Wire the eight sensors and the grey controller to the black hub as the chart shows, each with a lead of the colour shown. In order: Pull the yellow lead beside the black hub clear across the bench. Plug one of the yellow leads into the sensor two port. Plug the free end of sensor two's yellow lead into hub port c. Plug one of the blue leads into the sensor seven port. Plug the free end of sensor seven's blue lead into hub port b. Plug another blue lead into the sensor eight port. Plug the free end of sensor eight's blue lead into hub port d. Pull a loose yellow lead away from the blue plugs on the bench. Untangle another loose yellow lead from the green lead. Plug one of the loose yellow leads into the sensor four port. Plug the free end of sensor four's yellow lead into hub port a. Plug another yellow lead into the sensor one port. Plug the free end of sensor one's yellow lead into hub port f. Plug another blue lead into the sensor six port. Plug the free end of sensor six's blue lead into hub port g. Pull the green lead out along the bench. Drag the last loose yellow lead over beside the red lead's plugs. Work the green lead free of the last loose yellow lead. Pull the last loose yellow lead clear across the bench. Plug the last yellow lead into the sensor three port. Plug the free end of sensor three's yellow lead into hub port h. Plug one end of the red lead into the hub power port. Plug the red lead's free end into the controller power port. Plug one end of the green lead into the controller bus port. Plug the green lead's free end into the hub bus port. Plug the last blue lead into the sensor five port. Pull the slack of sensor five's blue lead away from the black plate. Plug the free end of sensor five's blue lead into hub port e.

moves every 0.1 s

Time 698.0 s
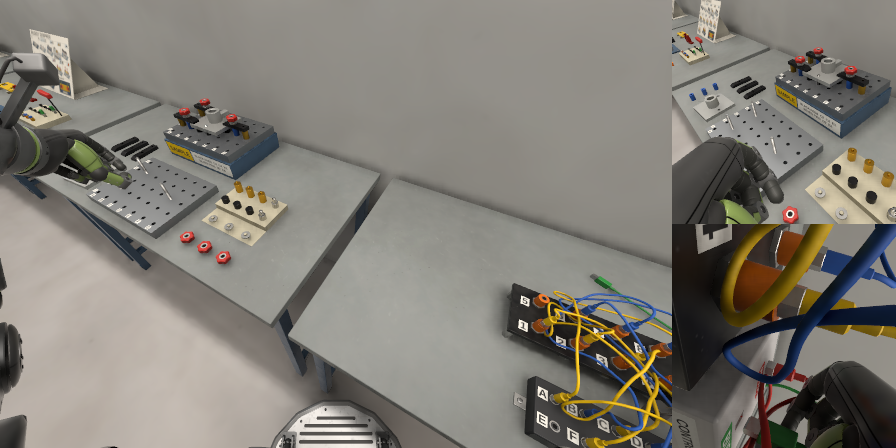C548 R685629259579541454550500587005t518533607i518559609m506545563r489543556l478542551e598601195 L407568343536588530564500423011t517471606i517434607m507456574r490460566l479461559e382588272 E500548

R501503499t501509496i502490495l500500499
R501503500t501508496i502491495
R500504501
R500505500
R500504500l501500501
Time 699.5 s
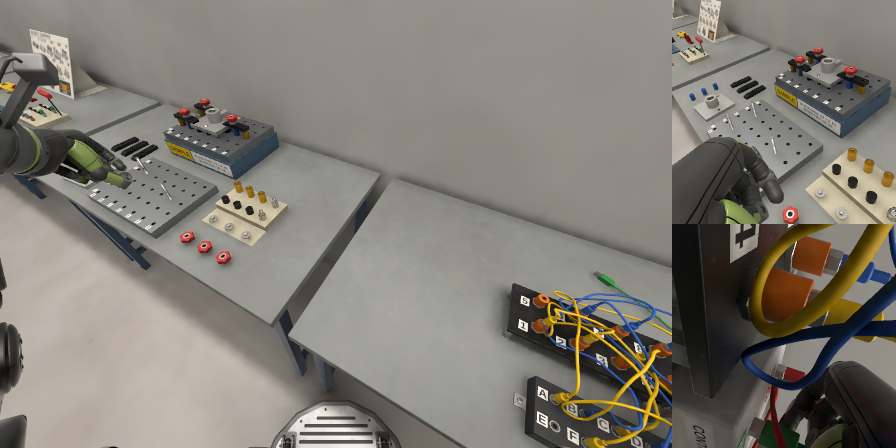C548 R685632259579541455550500587004t517533607i518559609m506545563r489544556l478542551e597603196 L407568343536588530564500423011t517471606i517434607m507456574r490460566l479461559e382588272 E500548

R499500500t504524485i506476483
R497500499i506476482
R498501499
R499503499
R499508500
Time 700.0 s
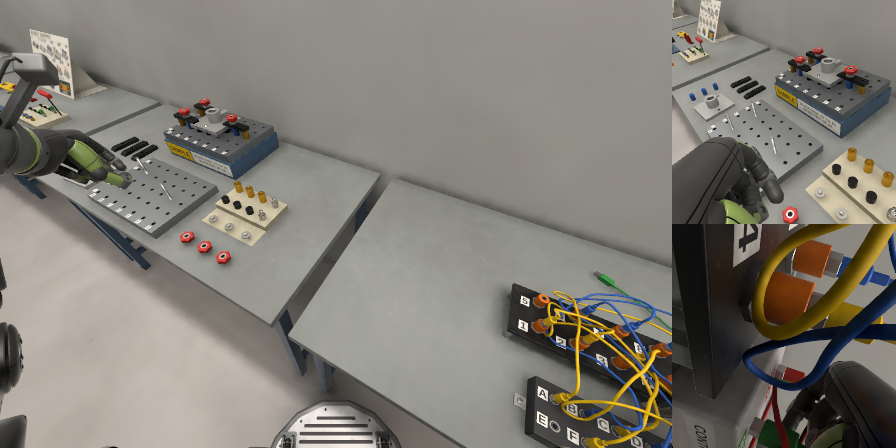C548 R685632259579540455550499587004t517533607i518559609m506545563r489544556l478542551e596603196 L407568344536588530564500423011t517471606i517434607m507456574r490460566l479461559e382588272 E500548

R499512500e499502501
R500513499
R499514498
R499514498
R500512498
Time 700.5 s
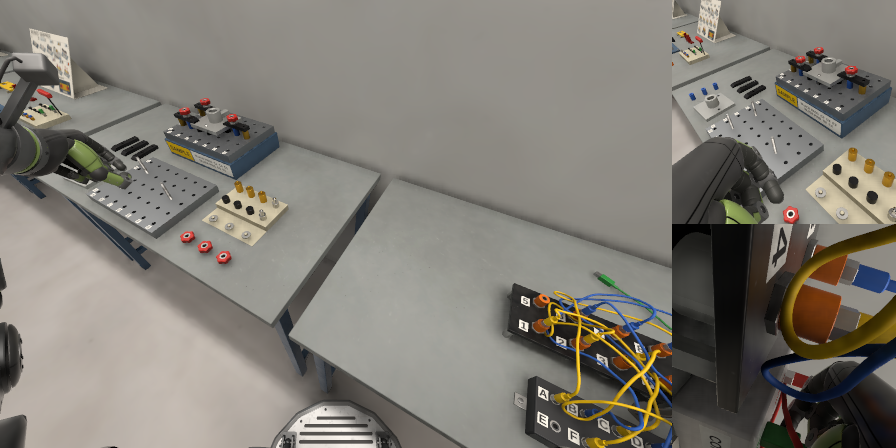C548 R685635260580540455550499587004t515533607i518559609m506545563r489544556l478542551e597604197 L407568344536588530564500423011t517471606i517434607m507456574r490460566l479461559e383588273 E500548

hold
hold
R500507498t506524484
R500504498t505520487i505479485m500499501r500499501l500500501
Rt504509496i502491493m500499505r500498504l501498503
